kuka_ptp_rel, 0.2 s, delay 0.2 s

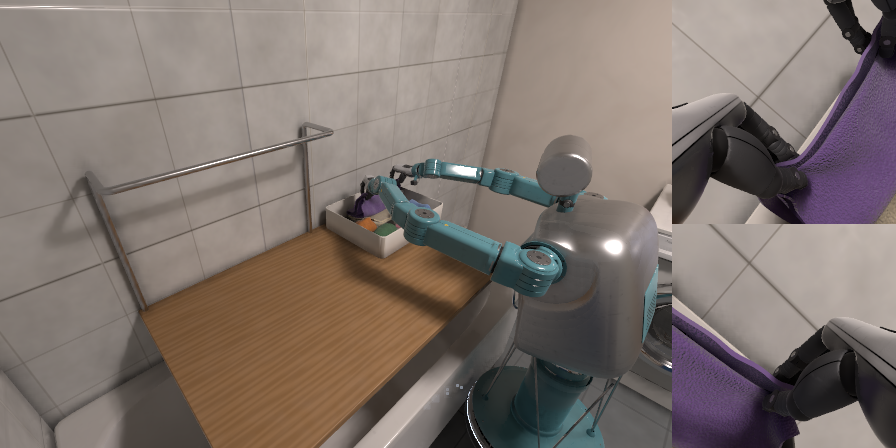R joints 106 12 -79 54 31 -51 58, 845 -103 133, 49 0 -87, 87 -1 49, 3, tips 15 34 126, 21 52 126, 3 53 127. L joints 113 14 -95 47 77 -27 17, 843 76 133, 46 -15 -88, -78 40 -48, 4, tips 16 -32 126, 21 -51 126, 3 -51 126. Torso joints 127. Base. Camera -24 1038 762, 64 -58 -51, -68 -74 -1

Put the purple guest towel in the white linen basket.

R: PTP_REL {A1 -0.05, A2 -0.29, A3 0.81, A4 -0.52, A5 4.22, A6 -2.98, A7 -3.17}
R: GRIP(0.0)
L: PTP_REL {A1 -0.44, A2 -0.29, A3 1.03, A4 -0.61, A5 3.14, A6 -4.15, A7 -1.85}
L: GRIP(0.0)
